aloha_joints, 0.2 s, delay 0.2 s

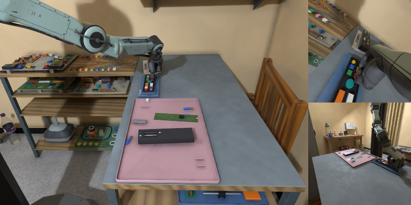R joints -31 50 30 30 -55 -51, 661 468 830, -5 1 -100, 33 94 0, 1, tips 22 41 129, 24 70 131, 8 52 82, -14 50 74. Torso joints 675. Camera 433 -659 1359, 17 84 -52, 98 -22 -3
[-0.542, 0.872, 0.517, 0.528, -0.958, -0.888, 0.01, 0.022, 0.041, 0.129, 0.024, 0.070, 0.131, 0.008, 0.052, 0.082, -0.014, 0.050, 0.074, 0.675]

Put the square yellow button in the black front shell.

[-0.542, 0.882, 0.487, 0.535, -0.940, -0.901, 0.00, 0.022, 0.041, 0.129, 0.024, 0.070, 0.131, 0.008, 0.052, 0.082, -0.014, 0.049, 0.074, 0.675]
